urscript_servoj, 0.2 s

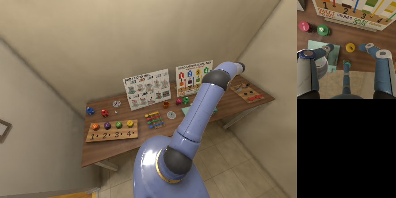R joints 44 48 -24 64 37 62 30, 462 -499 219, 33 -5 -94, -25 -97 -4, 72, tips 0 -44 146, 38 22 146, -38 22 146. Torso joints 565. Base. Head -14 50. Camera 15 132 785, 62 -16 -77, -24 -97 0
servoj([0.7676, 0.8340, -0.4237, 1.1238, 0.6525, 1.0890, 0.5321])
rq_move(126)
set_thumb([0.000, -0.044, 0.146])
set_index([0.038, 0.022, 0.146])
set_middle([-0.038, 0.022, 0.146])
set_torso([0.565])
set_base([0.000, 0.000, 0.0000])
set_head([-0.2455, 0.8726])

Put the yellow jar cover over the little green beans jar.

servoj([0.6951, 0.9042, -0.5120, 1.1034, 0.6288, 1.0098, 0.7810])
rq_move(125)
set_index([0.039, 0.022, 0.146])
